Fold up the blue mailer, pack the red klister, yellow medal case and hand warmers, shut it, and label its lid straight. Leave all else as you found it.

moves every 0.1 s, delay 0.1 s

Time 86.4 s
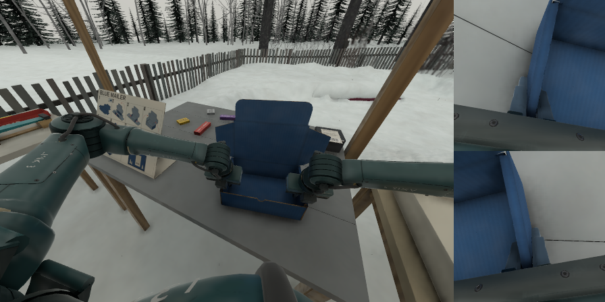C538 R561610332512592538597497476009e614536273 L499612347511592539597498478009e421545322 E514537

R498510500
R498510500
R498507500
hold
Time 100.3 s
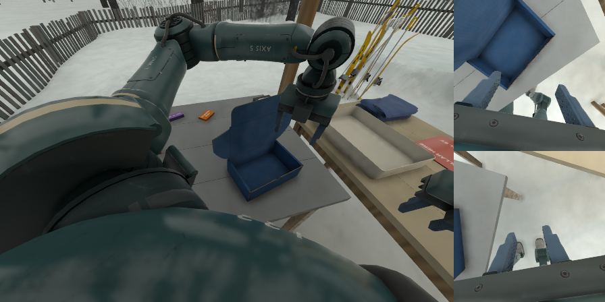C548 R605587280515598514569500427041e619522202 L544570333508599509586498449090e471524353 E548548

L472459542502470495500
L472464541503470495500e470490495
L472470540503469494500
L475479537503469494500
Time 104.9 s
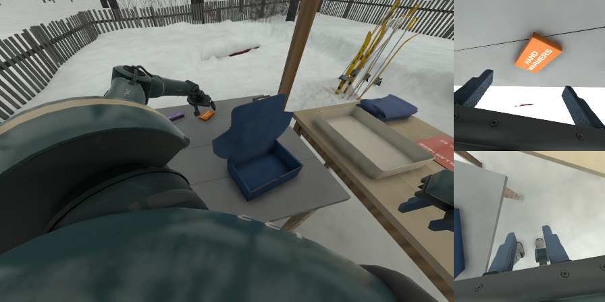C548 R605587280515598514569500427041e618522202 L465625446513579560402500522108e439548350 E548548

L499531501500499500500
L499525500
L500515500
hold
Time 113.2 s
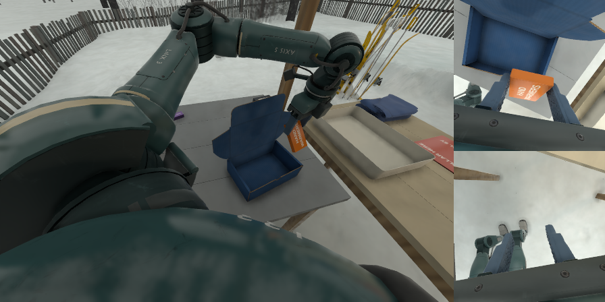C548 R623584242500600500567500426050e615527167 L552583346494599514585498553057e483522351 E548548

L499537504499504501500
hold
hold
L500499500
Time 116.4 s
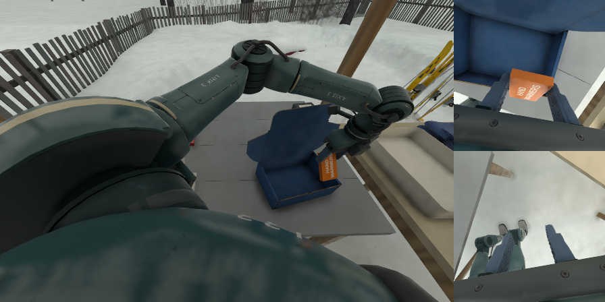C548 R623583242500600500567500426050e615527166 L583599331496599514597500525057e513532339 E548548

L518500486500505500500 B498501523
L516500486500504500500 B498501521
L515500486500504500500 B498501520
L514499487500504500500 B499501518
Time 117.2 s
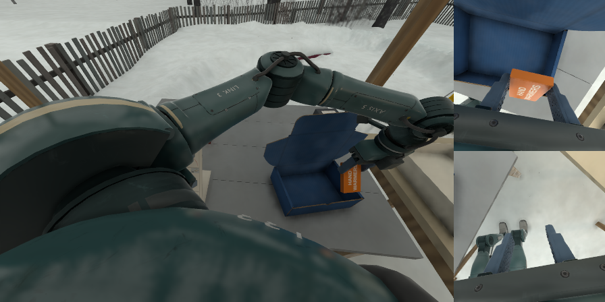C548 R623583242500600500567500426050e615527167 L596599321498599514599500513057e525534328 E548548

L507500493500502500500 B499500509
L506500495 B499500507
L504500496500501500500 B499500505
L502500498 B500500504
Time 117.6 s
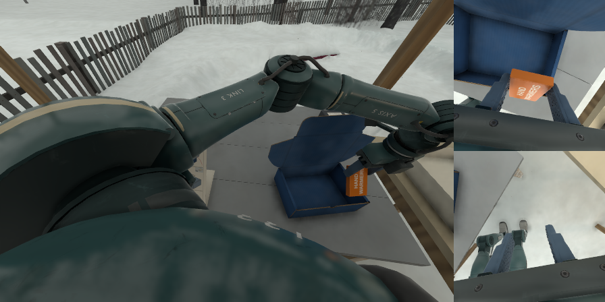C548 R623583242500600500567500426050e615527167 L599599318498599514599500511057e527534325 E548548

hold
hold
hold
hold
hold
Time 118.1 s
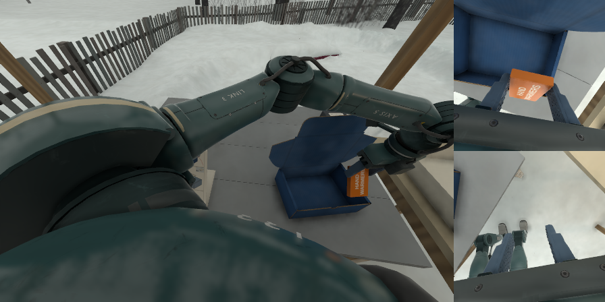C548 R623583242500600500567500426050e615527167 L599599318498599514599500510057e528534324 E548548

hold
E486501
E458501
E424502
E394503
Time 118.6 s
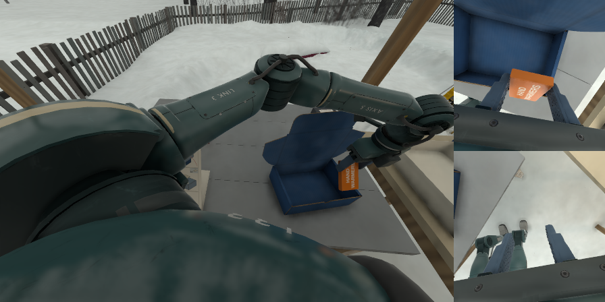C548 R622583253500600500573500432050e621527178 L591598326497599514598500519057e519534326 E543548

E380503
E385503
E408502
E444501
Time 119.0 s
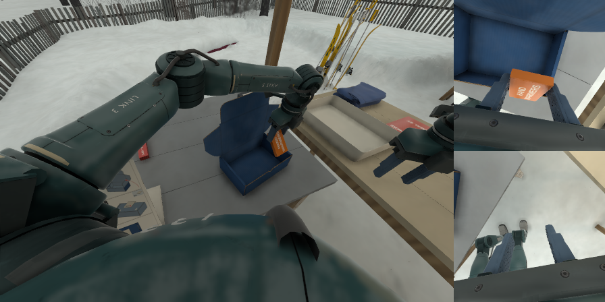C549 R598583307500600501597500474050e632527240 L537598358491599511578500562057e473534324 E515549

hold
hold
hold
hold
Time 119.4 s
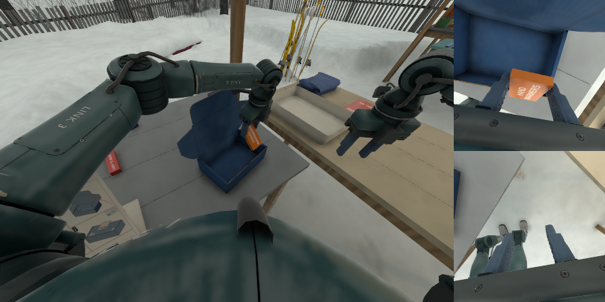C549 R587583319500600501599500487050e630527258 L519598361490599509569500573057e461534320 E507549

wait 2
L493518506
L486535511
L488544510500501500500
L495541505
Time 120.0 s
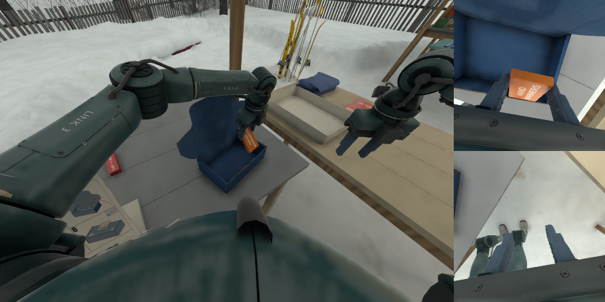C549 R587583320500600501599500488050e629527258 L516606364490599509569500573057e459538320 E507549

L498538501
L497535502
L496529504500500499500
L495526505
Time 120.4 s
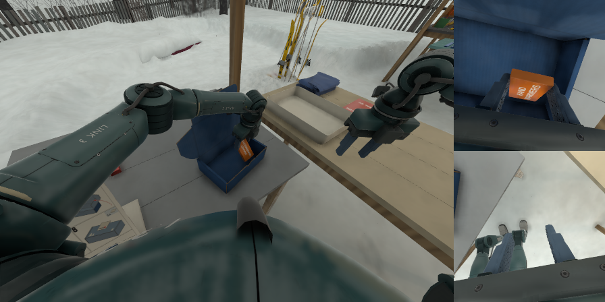C549 R587583320500600501599500488050e629527258 L514622365490599510569500572057e461547319 E507549

L495524505
L497524504
L498524503
L498522503
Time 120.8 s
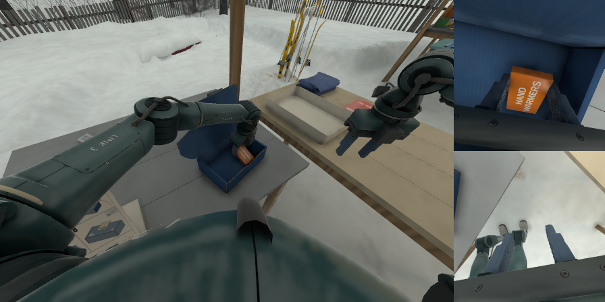C549 R587583320500600501599500487050e630527258 L512633367490599509569500572058e463554318 E507549

L499513502
hold
L500500500
hold
L500500500500500500510
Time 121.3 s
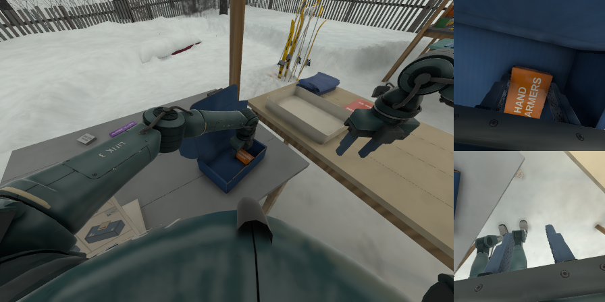C549 R587583320500600501599500487050e630527258 L511639368490599509569500572057e465558316 E507549

hold
hold
hold
L500497500
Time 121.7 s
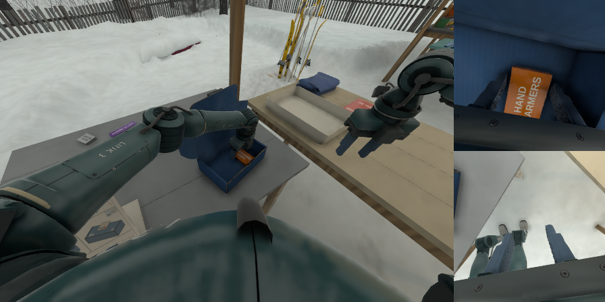C549 R587583320500600501599500487050e630527258 L511639368490599509569500572067e465558316 E507549

L500481500
L500463500
L503453497
L506452491500500500503
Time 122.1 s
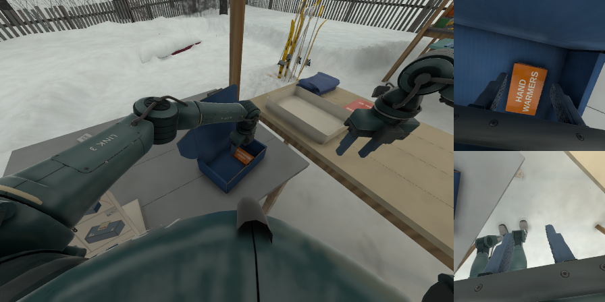C549 R587583320500600501599500488050e630527258 L512629368490599510569500572067e462553318 E507549

L504453484
L497454478
L482457470
L468460464499501501500
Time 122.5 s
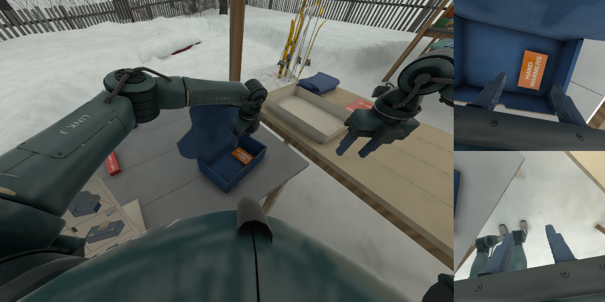C549 R587583320500600500599500488050e629527258 L512609360491599510570499572070e455540321 E507549

L461461461
L460462461499501500500
L459461460500502500500
L459461461e454475485
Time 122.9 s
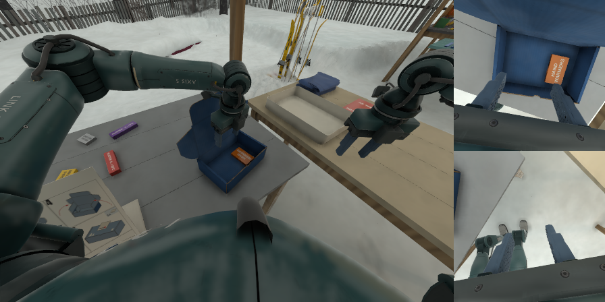C549 R587583320500600500599500488050e629527258 L496592344491599510571499571070e433528320 E507549

L458463463499501501500e455475481
L458466466e456482479
L454471474499501501500e454490476
L450477484499502501500e452496472
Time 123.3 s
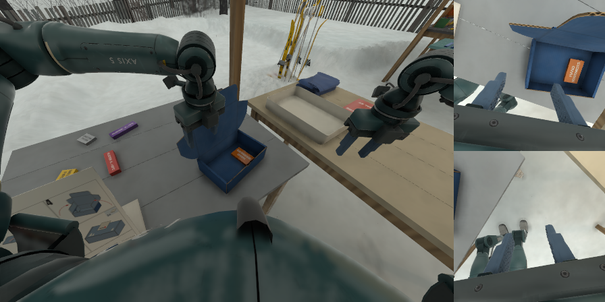C549 R587583320500600501599500488050e629527258 L479576328491599511572499569070e413519312 E507549

L444485495e452503468
L440491505499501500500e452510464
L437496513499501500500e455515462
L435500517499502501500e461517462
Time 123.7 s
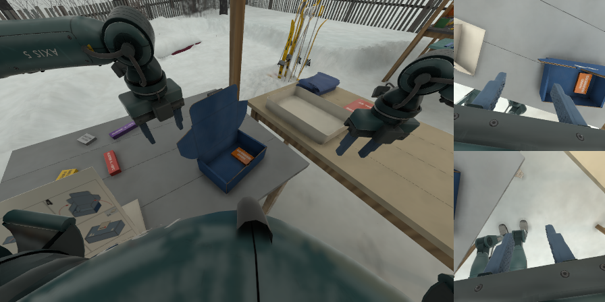C549 R587583320500600500599500487050e630527258 L455570327492599511574499567070e393519298 E507549

L435503518
L436505519500501501500
L438510518500501501500
L440516518500501501500
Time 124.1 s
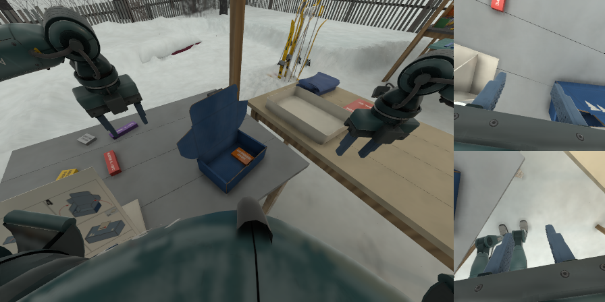C549 R587583320500600501599500487050e630527258 L428572334492599510575500566070e378527282 E507549

L444525517500501501500
L446532516500502501500
L450539515
L451544515501501500500
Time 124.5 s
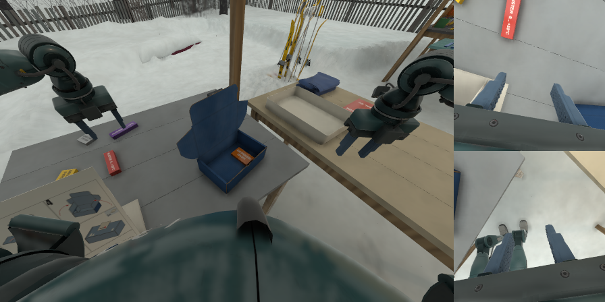C549 R587583319500600501599500487050e630527258 L404583340491599510577500564070e372534272 E507549

L452546514501502500500
L452547514
L452547514500501500500
Re500501500 L456543514500502500500e504502510
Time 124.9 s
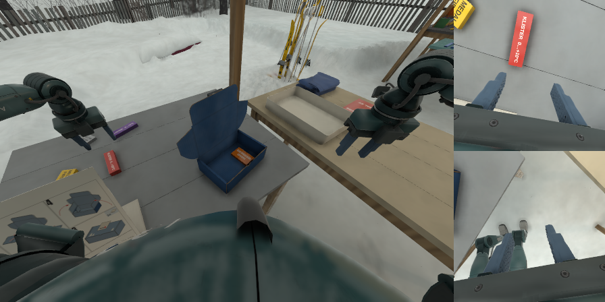C549 R587583320500600501599500487050e630527258 L383603345492599510578500563070e371538268 E507549

L472527509
L491509505501500501500
L501501501
hold
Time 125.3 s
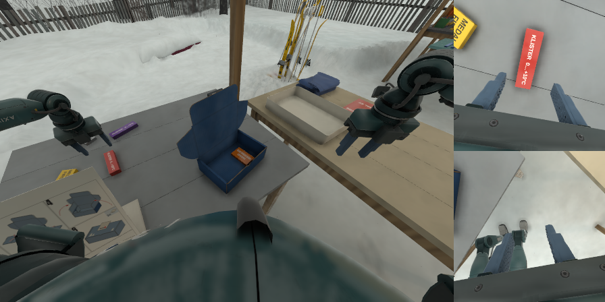C549 R587583319500600501599500487050e630527258 L373612348492599511579500562070e372539271 E507549

hold
hold
L496522504
L492545508
L491554509
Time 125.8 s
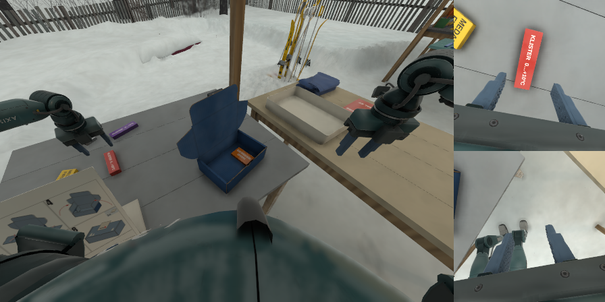C549 R587583320500600501599500487050e629527258 L373615349491599511579500562070e372539272 E507549

L492549507500500499500
L496540504
L499531501
L500517500
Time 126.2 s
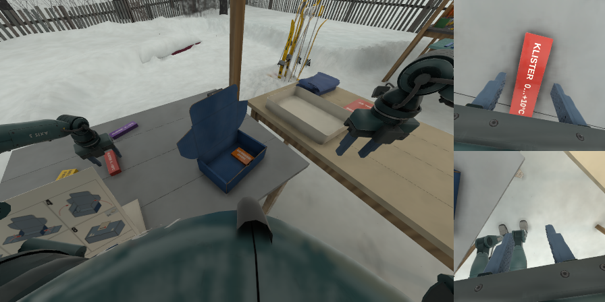C549 R587583320500600501599500488050e630527258 L369636352492599510579500562070e377545281 E507549

L500506500
hold
L500500500500500500467
hold
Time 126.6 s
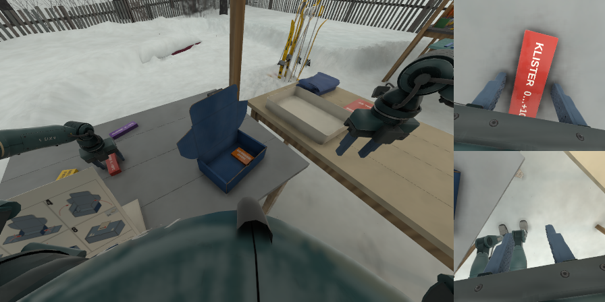C549 R587583320500600501599500487050e630527258 L369640352492599511579500562070e378547283 E507549

hold
hold
hold
hold
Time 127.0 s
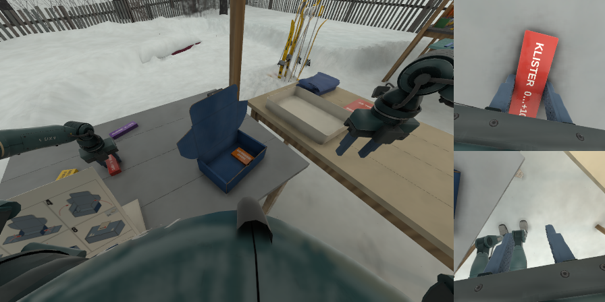C549 R587583320500600501599500487050e630527258 L369640352492599511579500562040e378547283 E507549

hold
hold
L501483500500500500497
L505465499
L515453495
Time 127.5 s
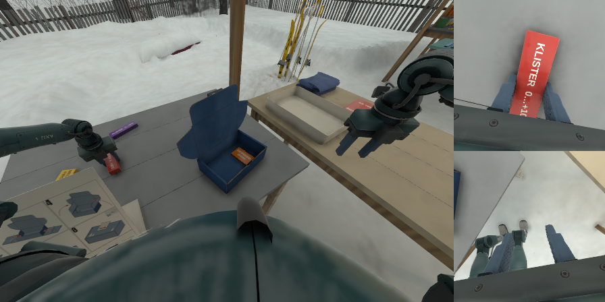C549 R587583319500600500599500487050e630527258 L370636351492599511579500562040e377546282 E507549

L527450490500499500500
L534449488500498501500
L537448488
L539448488500499500500
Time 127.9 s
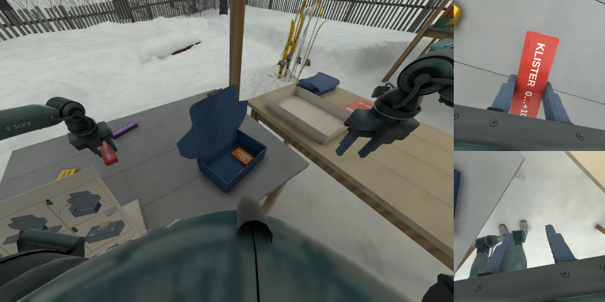C549 R587583320500600500599500487050e630527258 L382615348491599511578500563039e372540273 E507549

L539448487500498500500
Re500501500 L538449487e500489499
L539448487
L540450487499498499500
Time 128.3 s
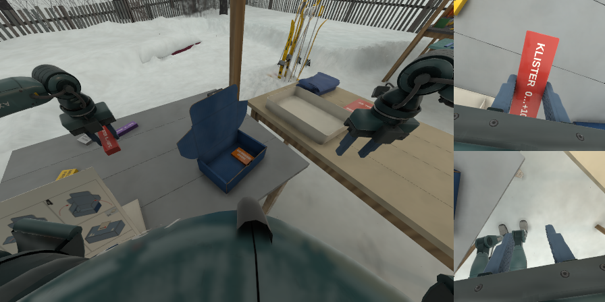C549 R587583320500600501599500488050e630527258 L398593343491599511577500564039e371536270 E507549

L542453486
L545460485499498500500
L549468484
L554477483500499500500e514483524
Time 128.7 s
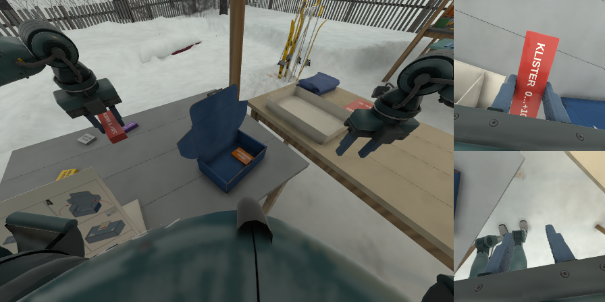C549 R587583320500600501599500487050e630528258 L416574337491599511575500566039e373532274 E507549

L557486482500499499500e517482526
L560493480e522482530
L562498480499499499500e527483534
L563500480500498499500e535482537
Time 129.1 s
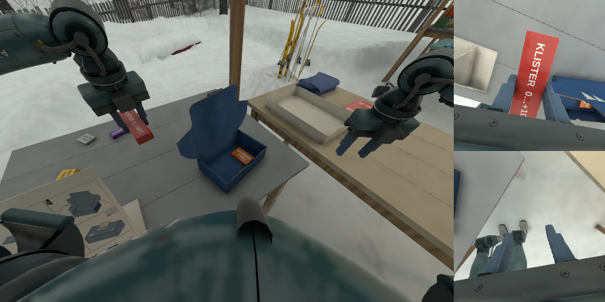C549 R587583319500600500599500487050e630527258 L441568329490599511574500567039e381524286 E507549

L563502480e540482537
L561505482499499499500e543484535
L558509487499499499500e547488533
L552517494
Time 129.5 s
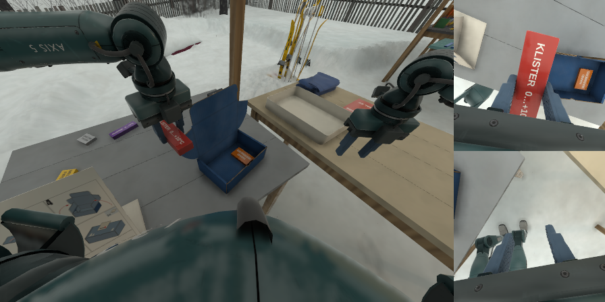C549 R587583320500600501599500487050e630527258 L467569322490599510573500569039e397517301 E507549

L545526502500498499500
L538536512
L531544520500499499500
L526551526500499499500
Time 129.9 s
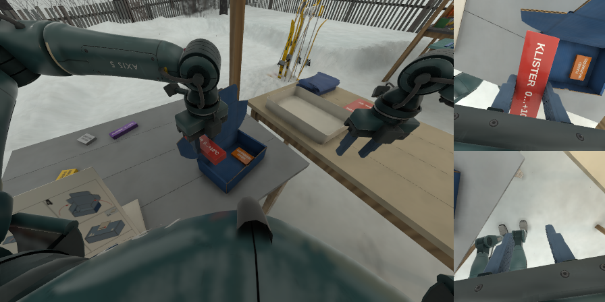C549 R587583320500600501599500487050e630527258 L485581324490599510571500571039e415518313 E507549

L524554529500499499500
L522555530500499499500e529529512
L520552528e528528509
L512533519e518519505
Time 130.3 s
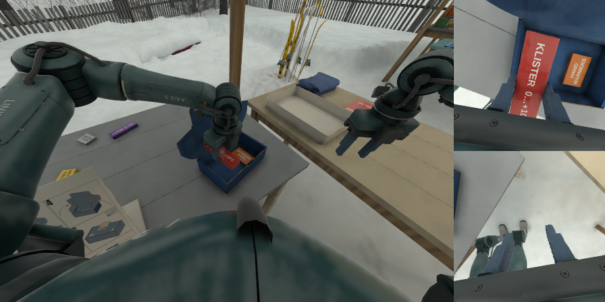C549 R587583320500600501599500488050e630528258 L495605336490599509569501572039e428530319 E507549

L503512508e504507501
hold
hold
hold
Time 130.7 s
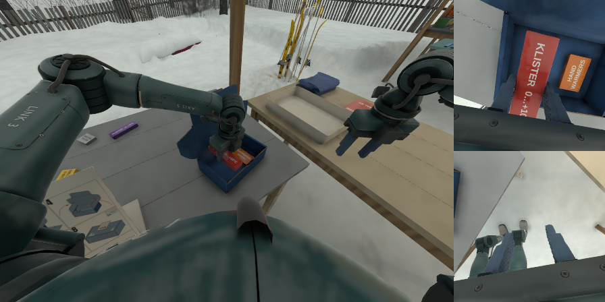C549 R587583319500600501599500488050e630528258 L496610339490599509570500572039e432534320 E507549

hold
L495517505501499500500
L490533510
L490540509500499500500
L494538506
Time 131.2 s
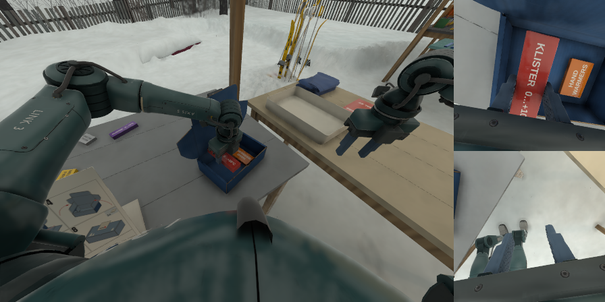C549 R587583320500600501599500487050e630528258 L494617341490599510569500572039e431538320 E507549

L497537502
L500535501
L500531500
L500525499
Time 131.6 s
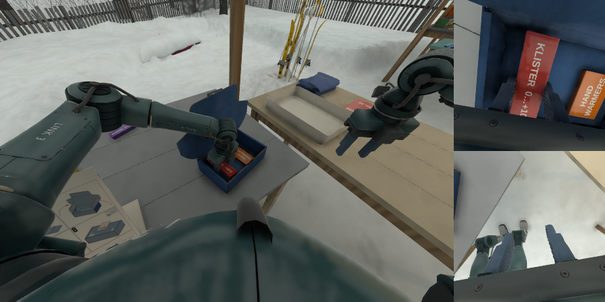C549 R587583320500600501599500487050e630528258 L492633343490599510569500573039e433547320 E507549

L501513500
L500505500
L500500500
hold
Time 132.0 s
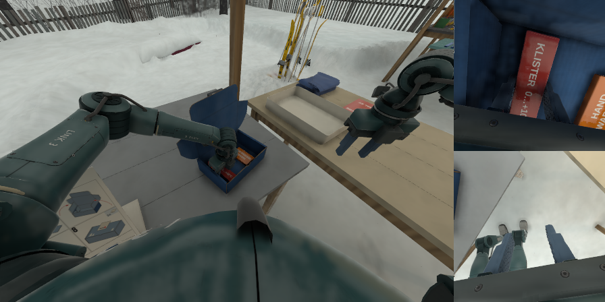C549 R587583320500600501599500487050e630528258 L493640343490599510569500573039e435551320 E507549

hold
hold
L500500500500500500510
hold
hold
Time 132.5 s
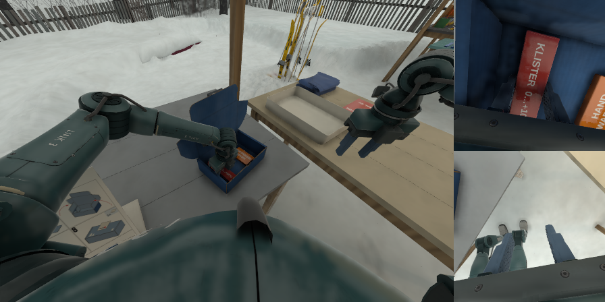C549 R587583320500600501599500487050e630528258 L493640343490599510569500573041e435551320 E507549

hold
hold
hold
L500481500
L500463500
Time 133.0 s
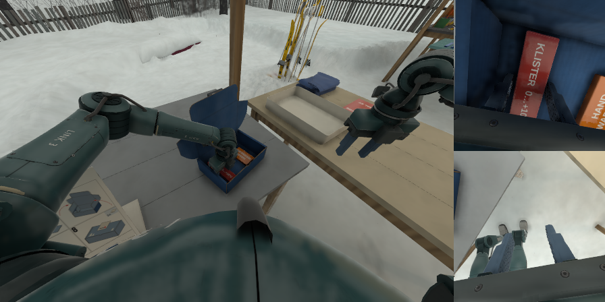C549 R587583319500600501599500487050e630528258 L492639343490599510569500573049e435551320 E507549

L502454498
L505455493500499500540
Re500500500 L507453488500499500540e498471500
L505451483499498500540
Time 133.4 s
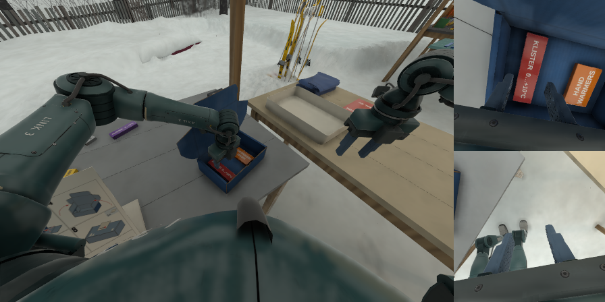C549 R587583319500600500599500487050e630528258 L494620341490599510568499573055e432542320 E507549

L495449478499495500540
L484448475500493500532
L478447473500492500500
L476448473499492500500
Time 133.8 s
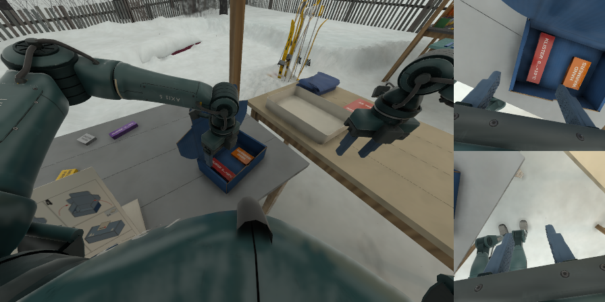C549 R587583320500600500599500488050e630527258 L491597331490599510563499578090e426529319 E507549

L474452477499492500500
L470457481499491501500
L463466489499491501500e466483479
L457473497499491500500
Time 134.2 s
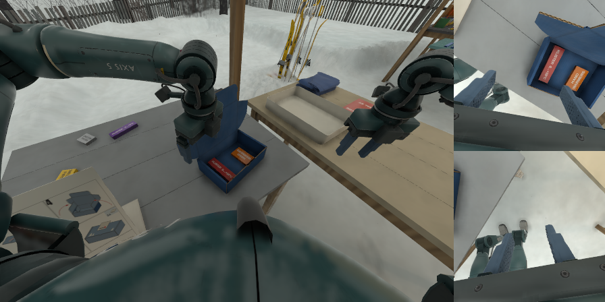C549 R587583320500600501599500487050e630527258 L480578322489599508553499585100e414519312 E507549

L450483505500492500500
L444491512500492500500
L440496517499491501500
L438498519499491501500e462512466
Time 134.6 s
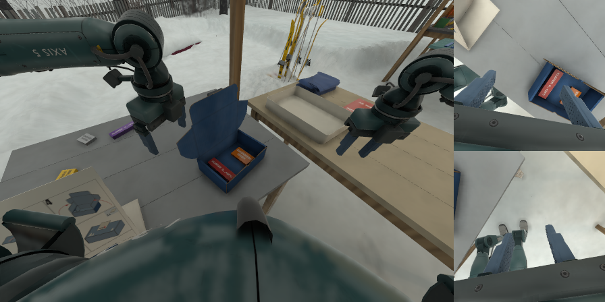C549 R587583320500600501599500487050e630527258 L458571324489599506542499591100e395518300 E507549

L438500520500492501500
L438501520501492500500
L438503519500492500500
L438505517500491501500
